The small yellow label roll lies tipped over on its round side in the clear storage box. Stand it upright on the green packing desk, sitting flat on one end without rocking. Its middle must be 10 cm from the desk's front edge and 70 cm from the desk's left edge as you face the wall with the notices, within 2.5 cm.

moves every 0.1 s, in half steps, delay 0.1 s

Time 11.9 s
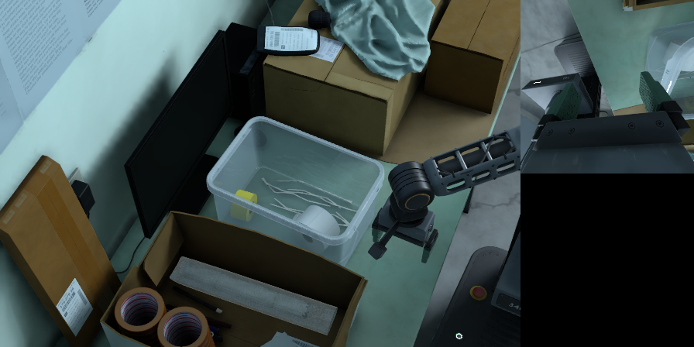C553 R550871481500600501412500548094e632810499

hold
R500494500
R500480500e500482500
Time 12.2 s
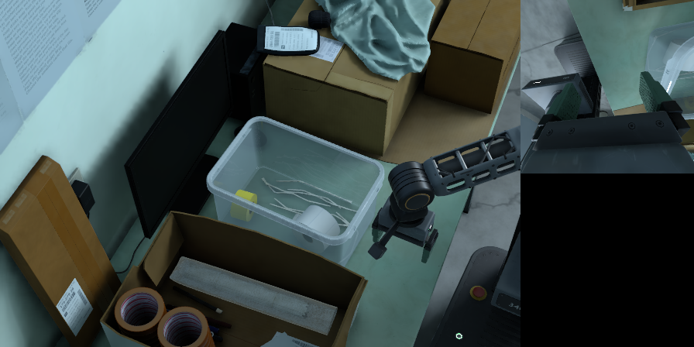C553 R550871481500600501412500548094e632810499

R500464500e500464500
R500454500e500456500
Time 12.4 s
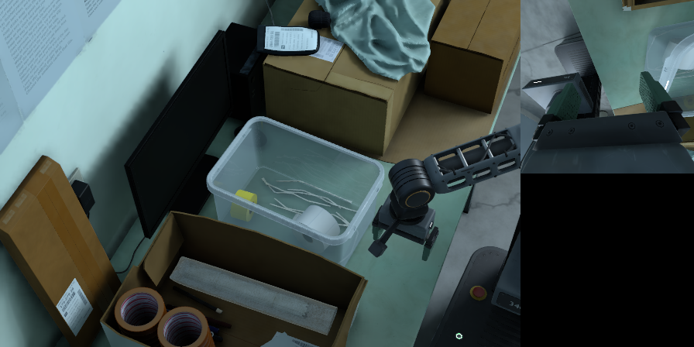C553 R550867481500600501412500548094e632808499

R500456500e500458500
R500462500e500458500
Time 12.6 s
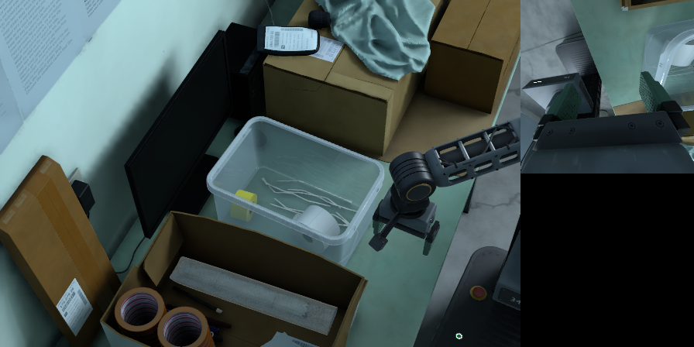C553 R550862481500600501412500548094e632804499

R500476500e498466501
hold
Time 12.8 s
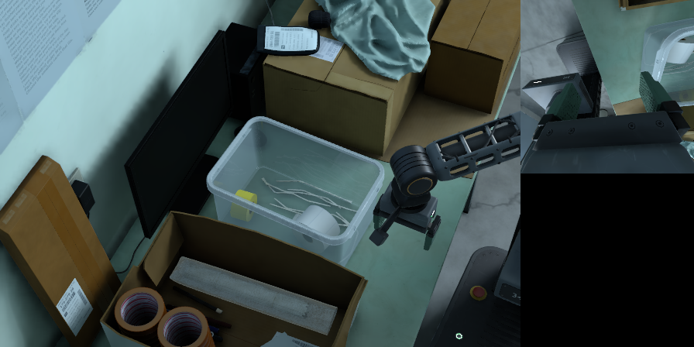C553 R550858481500600501412500548094e632799499

hold
hold
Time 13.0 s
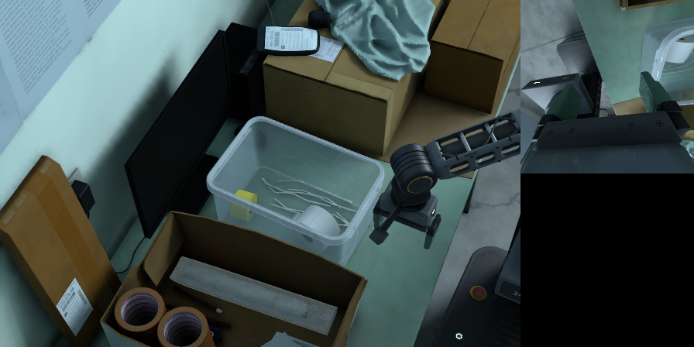C553 R550858481500600501412500548094e632797499

hold
hold
R484504514496512501486
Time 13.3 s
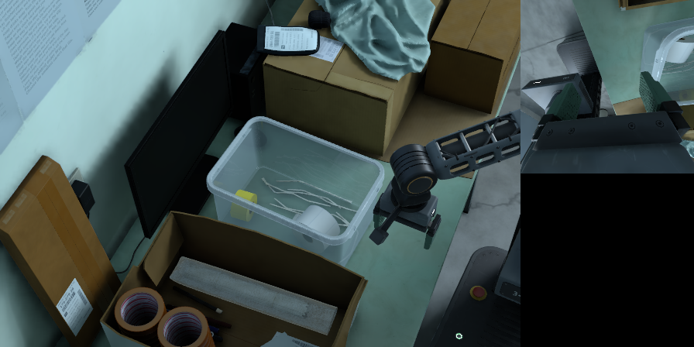C553 R550858481500600501412500548094e632797499

R466510530493526503500
R456516542489532504500
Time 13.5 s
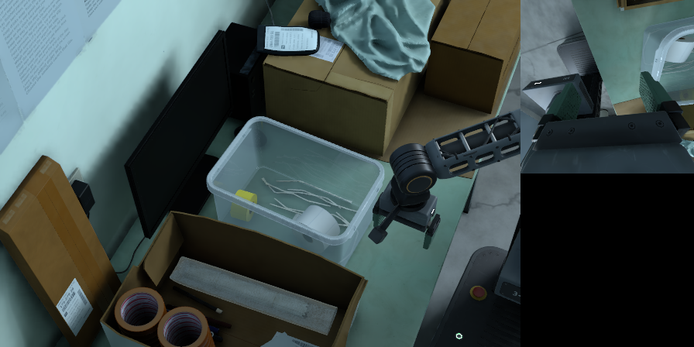C553 R549858482500600500414500551094e631797499

R453516545489534506500
R447518552489536506500
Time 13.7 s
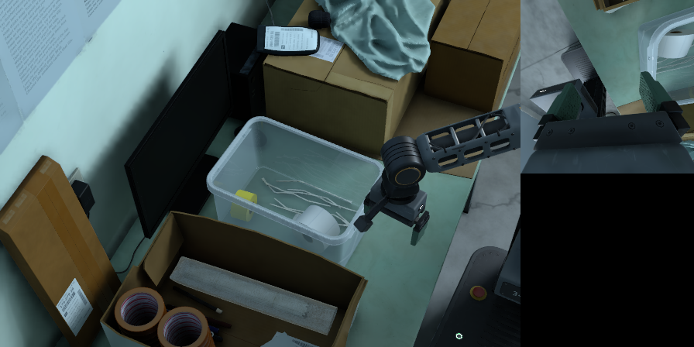C553 R545860486498600496421501561090e628798499

R441522554489538506500
R439526559489538504500
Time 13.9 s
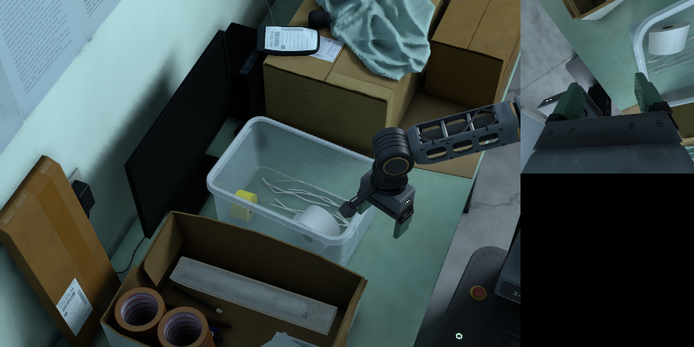C553 R539862491495600492429502571080e624799500

R437526560489536504500
R435528560489536506500
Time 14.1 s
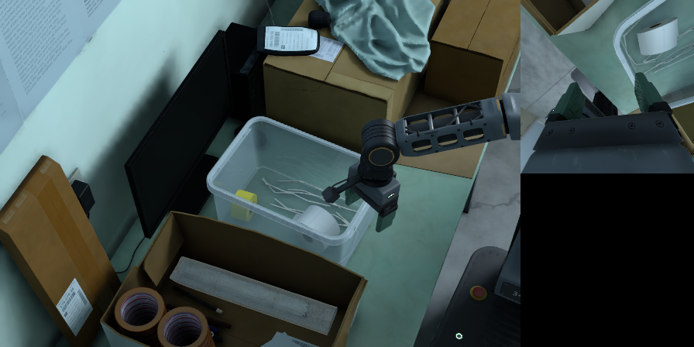C553 R532865498492599489440505580080e619800502

R433532561489536506500
R433536561489536506500
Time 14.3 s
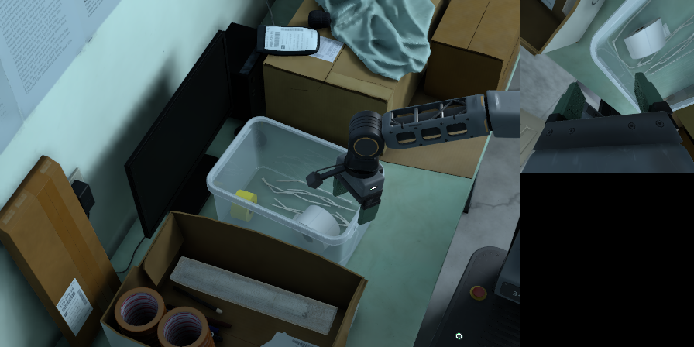C553 R525868504489598486452507587080e613802504

R431540560489536506500
R430542558489536506500
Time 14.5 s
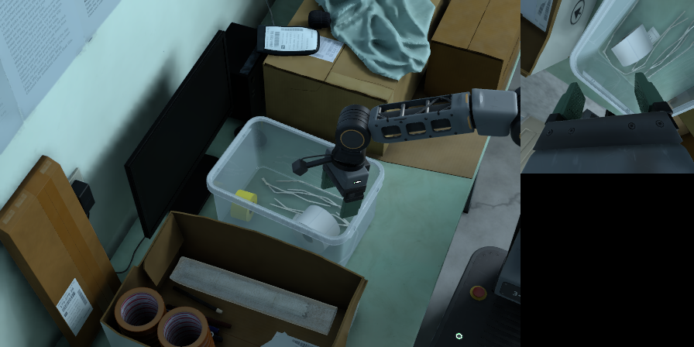C553 R518872511485597483464510593080e607806507

R430544558489536506500
R431546556489536506500
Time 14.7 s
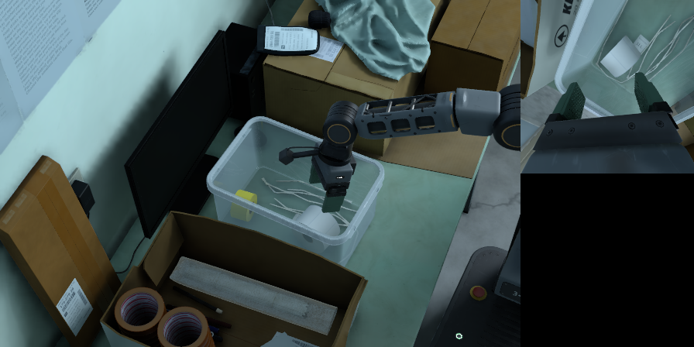C553 R512875516482597482473513596080e601810510

R431548551492536507500
R434550546492536507500
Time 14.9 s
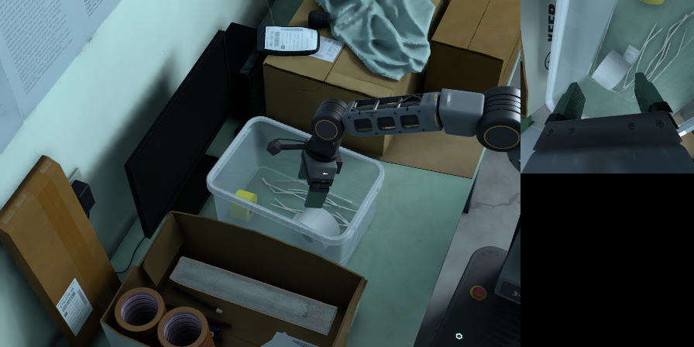C553 R503881524476595481490517598080e595815514

R434548541489536506500
R437544536489536506500
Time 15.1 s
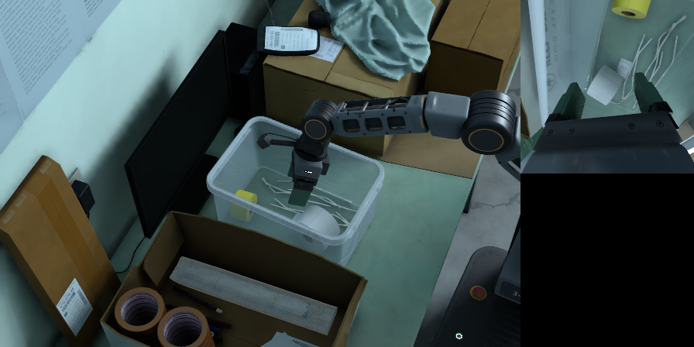C553 R496887529471594481503520598080e589821517

R443542530491534505500
R448536521491530505500
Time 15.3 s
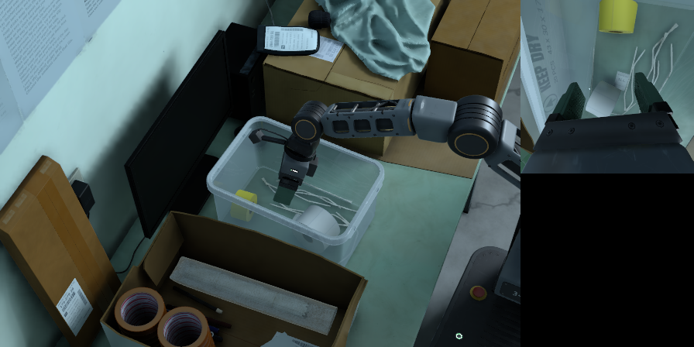C553 R489892534467593482516525596080e584827519

R454532515493526505500
R464524507495520504500
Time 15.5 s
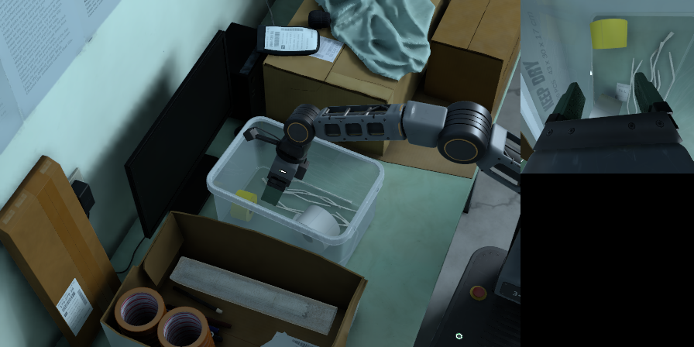C553 R483896537464592483526528592080e581833521

R473516502497512503500
R485508499
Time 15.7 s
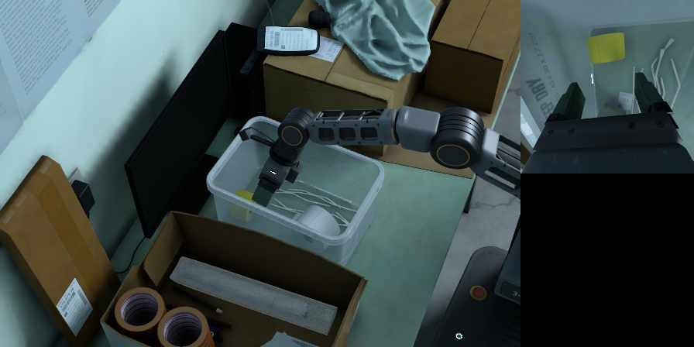C553 R479899538461591484533530589080e578838522

hold
hold
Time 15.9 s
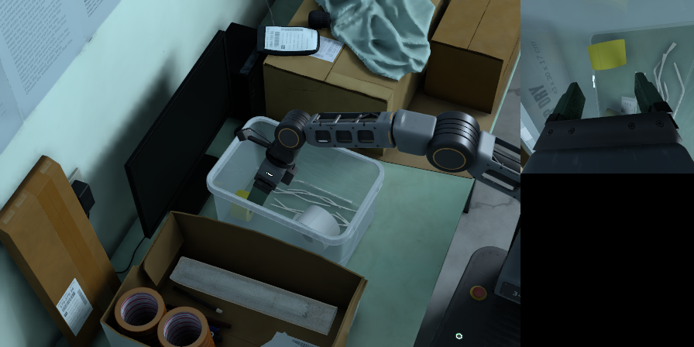C553 R477900538460590484535531588080e577840522

hold
R492518501502500499500
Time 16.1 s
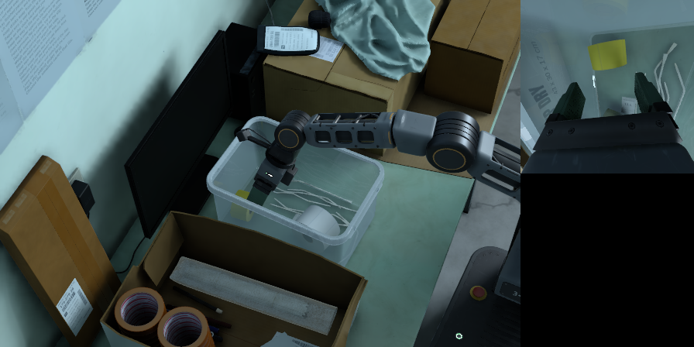C553 R477900538460590484535531589080e577840522

R483536500
R478546498504502499500
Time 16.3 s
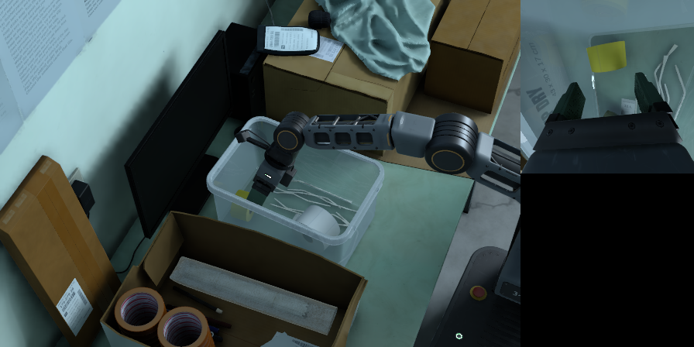C553 R476902538460591485535530589080e576841522

R478544498
R480540497502500499500
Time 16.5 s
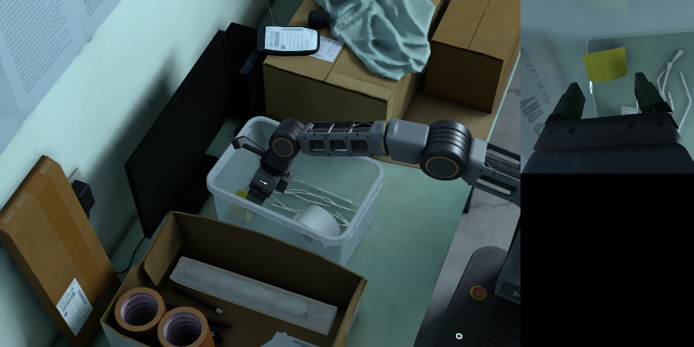C553 R474907537461591486536529589080e574846522

R482536498
R486528497
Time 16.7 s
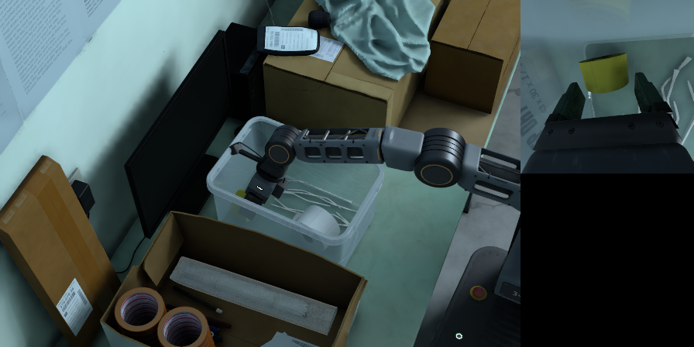C553 R471912537461591487536528589080e572852522

R489520498
hold
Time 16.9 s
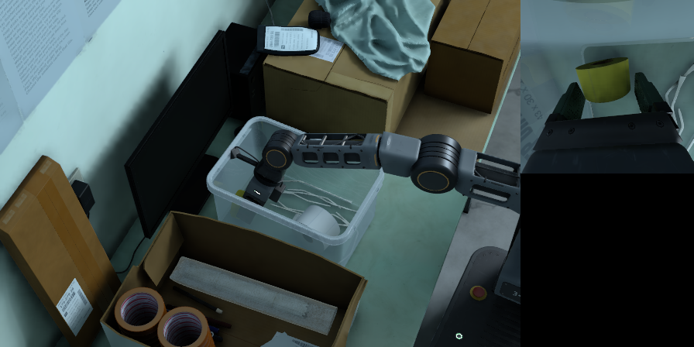C553 R470915537461591487536528589080e571857522

R497502499
R500500500
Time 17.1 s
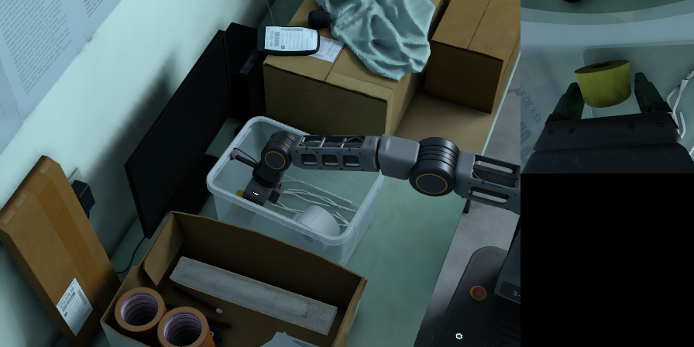C553 R469915537461591487536528589080e570860522

hold
R500500500500500500497
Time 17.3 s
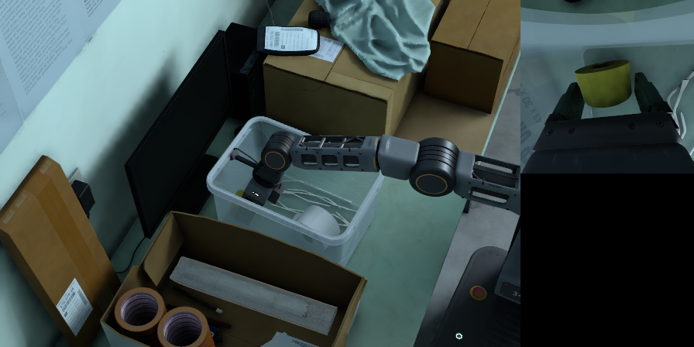C553 R469915537461591487536528589080e570860522

hold
hold
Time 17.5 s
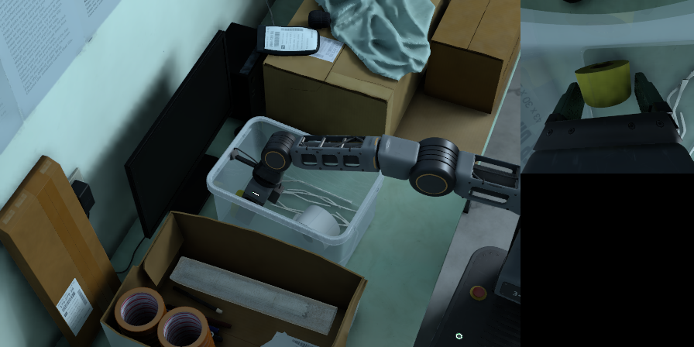C553 R469915537461591487536528589080e570860522

hold
R500498500500500500497
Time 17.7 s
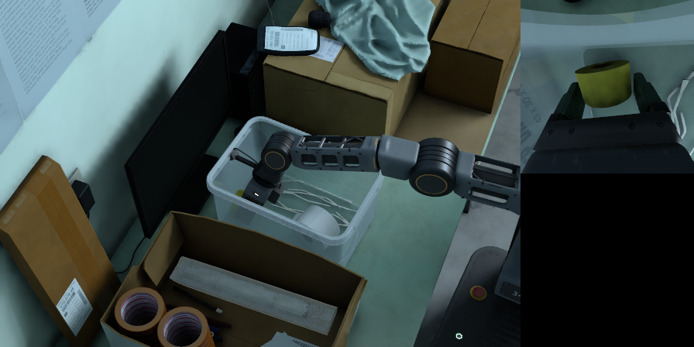C553 R469915537461591487536528589077e570860522

hold
R500500500500500500497
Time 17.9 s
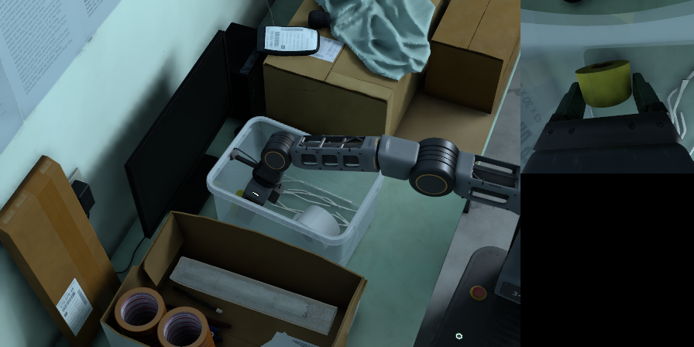C553 R469915537461591487536528589074e570860522

hold
R500500500500500500497
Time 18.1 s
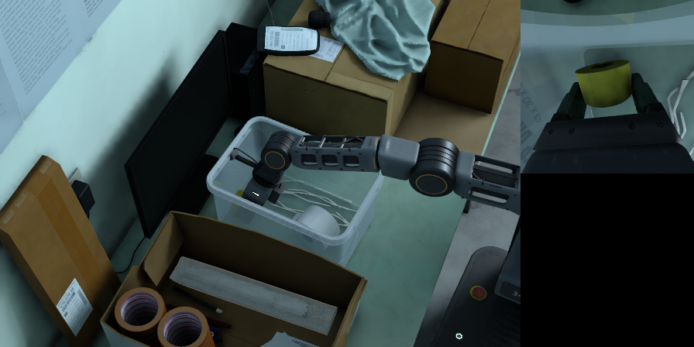C553 R469915537461591487536528589071e570860522

hold
R500500500500500500497
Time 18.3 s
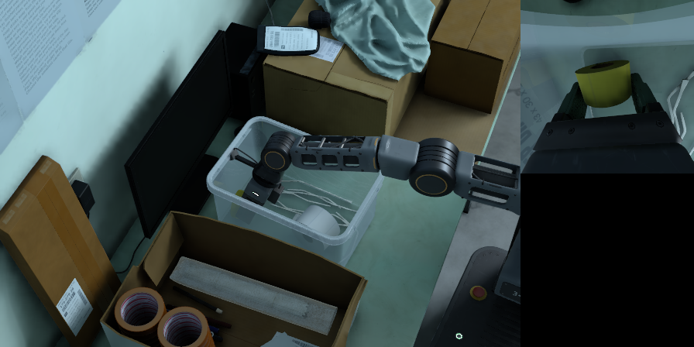C553 R469915537461591487536528589069e570860522

hold
R502498499
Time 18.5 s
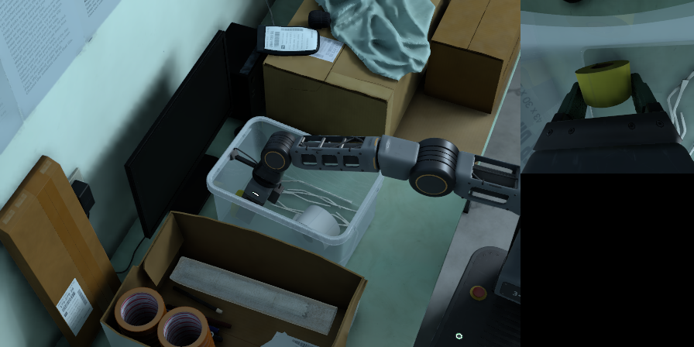C553 R469915537461591487536528589069e570860522

R508490499497502499500
R516480498492504496500
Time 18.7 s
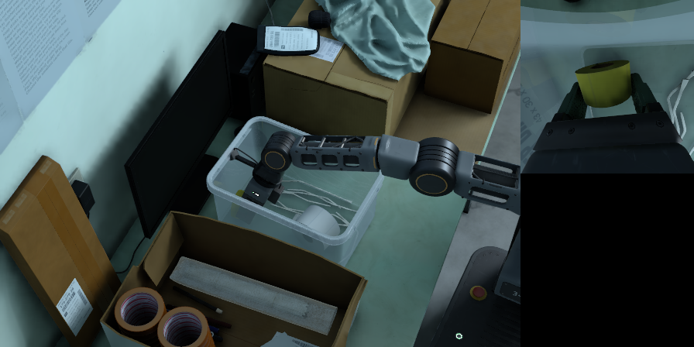C553 R470915537461591487536528589069e570860522

R530464495484510491500
R544450492478514487500
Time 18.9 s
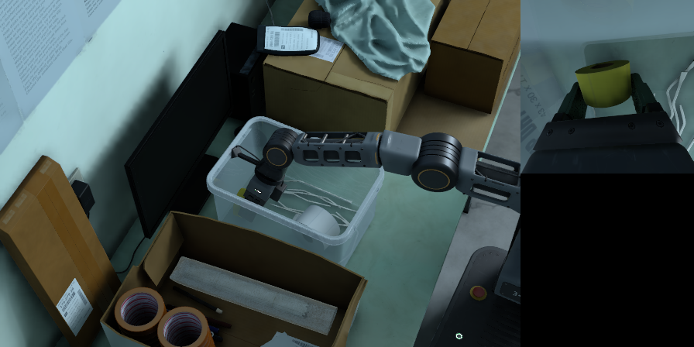C553 R472913536463591484539531587069e571856522

R553436489473516484500
R563428487470518483500
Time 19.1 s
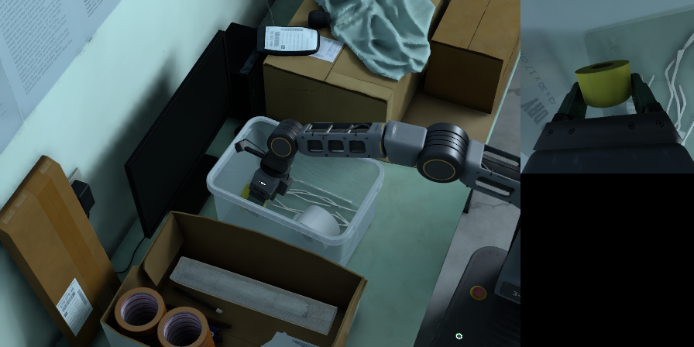C553 R477907535466591477545537581068e573849523

R570422487472520483500
R575418485472518483500
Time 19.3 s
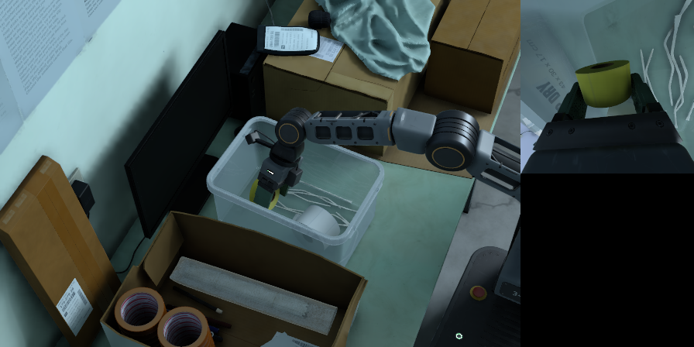C553 R482901534469591471551541575068e577841523

R577418484470518483500
R578418486470518483500
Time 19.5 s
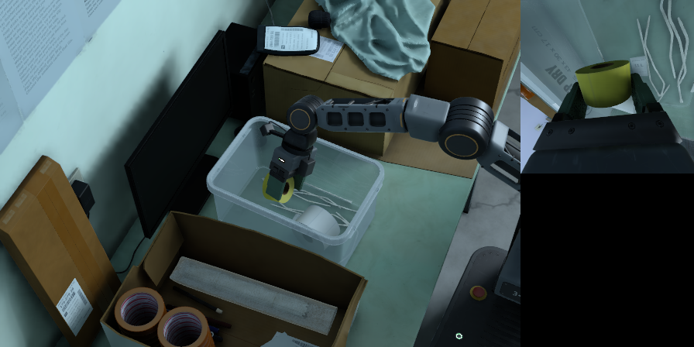C553 R490892532472589464559545567068e583831523

R582420485470518481500
R584424484470518481500
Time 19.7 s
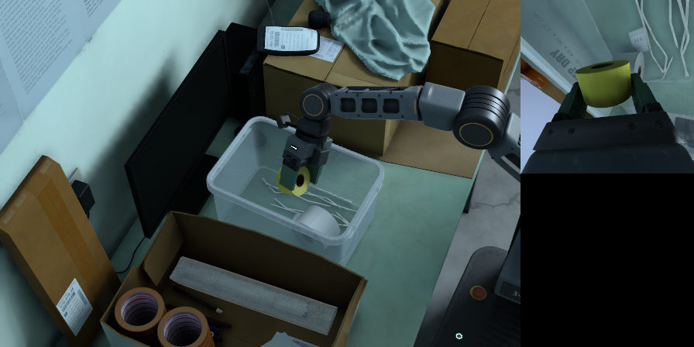C553 R501881530475585454568549555068e589823523

R585428481471518481500
R589432482471518481500
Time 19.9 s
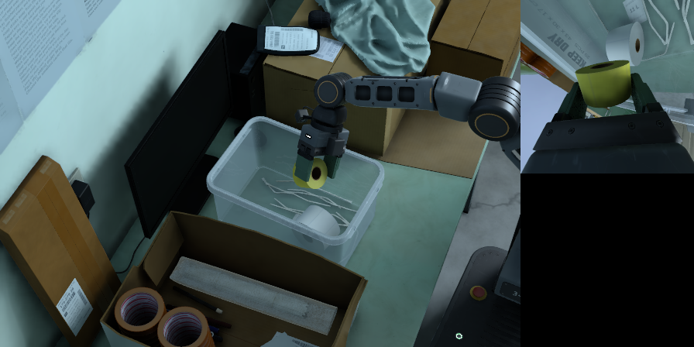C553 R508875529477583449573550546068e596817522

R593440480470518483500
R597450479470518483500
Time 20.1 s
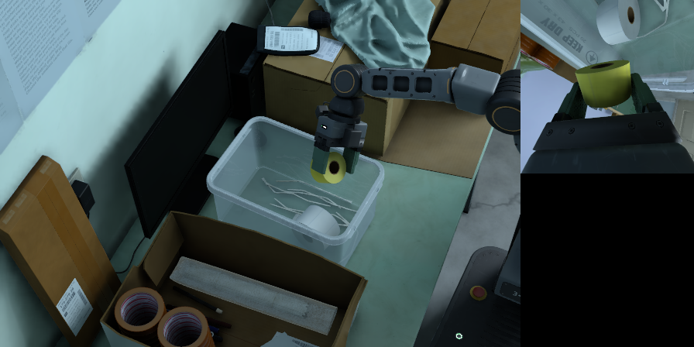C553 R520866526478577440581548533068e603811521

R600468478471518481500
R600486478471518481500
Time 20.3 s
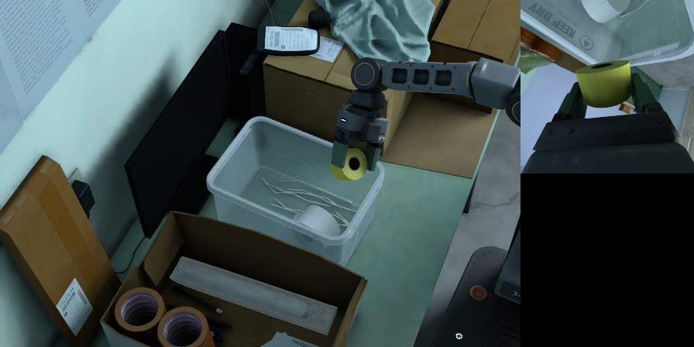C553 R531861524478571433586547522068e611805519

R598506476471518481500
R592526479471518481500
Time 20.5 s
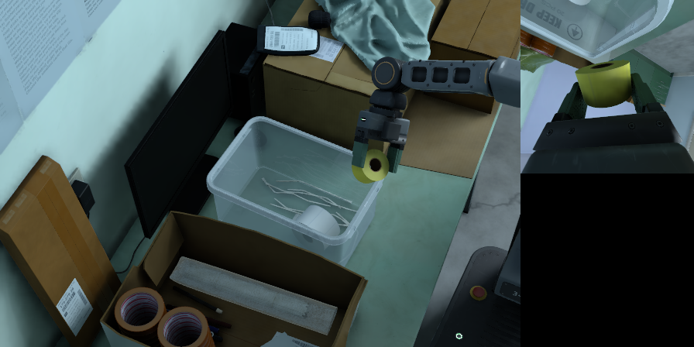C553 R542861521478565428590542511068e619802517

R583544482471518479500
R574556485473518478500
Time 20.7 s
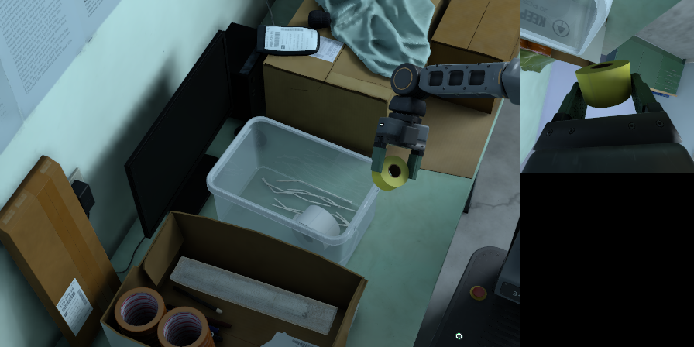C553 R551865519477559423593536500068e625800515

R556562490473518480500
R538562494477516483500
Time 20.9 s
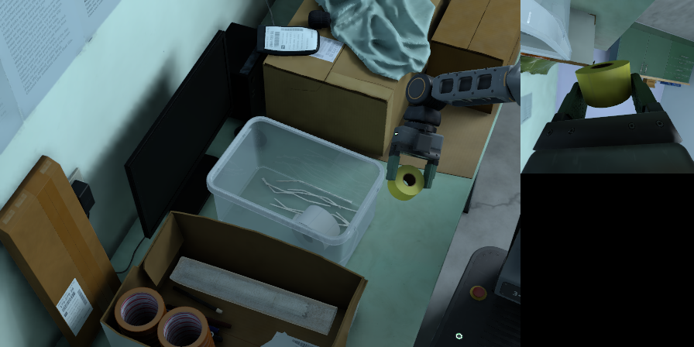C553 R559871517476553418595528490068e627799514

R521550499482512487500
R509532501491506493500
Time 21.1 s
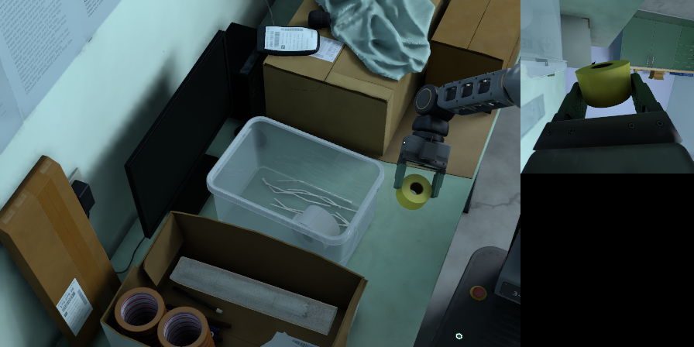C553 R562877517474547416596522482068e626800517

R503516501497502497500
hold
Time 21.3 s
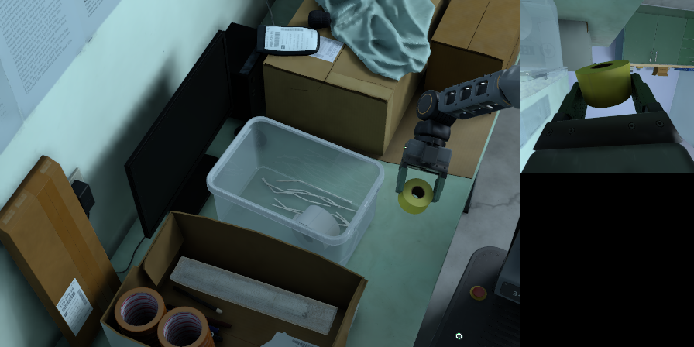C553 R563880517473545415596519480068e624801519

hold
hold
R500530506497504497500
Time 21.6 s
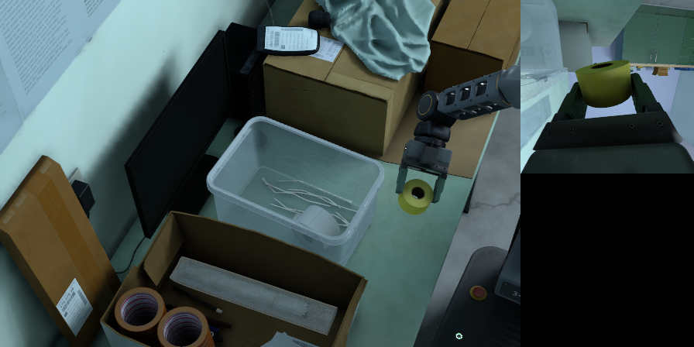C553 R563880517473545415596519480068e624801519

R500562511491506493500
R497584516486508490500
